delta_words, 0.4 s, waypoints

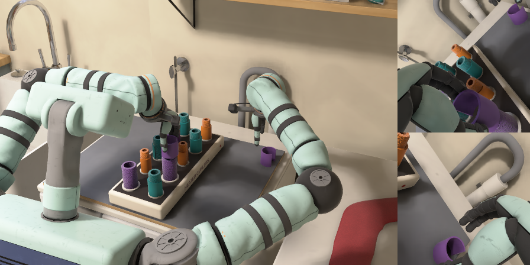R 158 621 1046, -1 100 -1, 19 1 98, 55, tips 13 5 105, 17 73 106, 4 73 105. L -78 578 943, 0 100 1, -35 0 -94, 40, tips 13 -12 105, 18 -65 105, 3 -64 105. Base. Camera 1591, 0 50 86, 100 1 0

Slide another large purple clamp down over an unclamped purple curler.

R right 38 down 38 away 25 cw 10 tipright 1 open 1t500500500i500501500m500500500 L right 0 tipaway 0 close 15t501487498i500508499m500503499 B500500500
